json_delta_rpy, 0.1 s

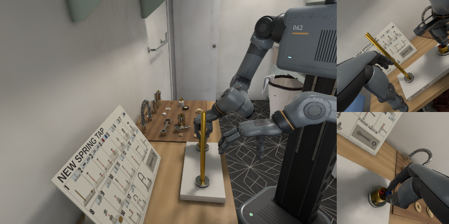R 474 -208 85, -4 -8 -100, 57 -82 4, 1, tips 17 32 124, 24 55 125, 6 44 68, -13 41 60. L 541 46 185, 19 -18 -97, -68 69 -26, 96, tips 17 13 122, 29 -106 123, 6 -107 125, -18 -107 121. Base. Camera 983 374 570, -46 -78 -42, -85 53 -6

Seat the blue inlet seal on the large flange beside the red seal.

{"right": {"position": {"x": 0.1, "y": 0.1, "z": -1.0}, "grip": 0.00}}
